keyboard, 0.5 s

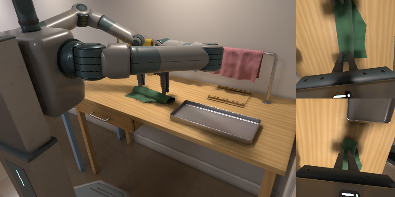R 54 563 1103, 0 100 0, -65 0 -76, 16. L -84 562 1224, 0 100 0, -65 -1 -76, 16. Base. Camera 1419, -4 48 88, 100 8 0

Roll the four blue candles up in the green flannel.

R> a10 f1 s12 L> a11 f2 s13
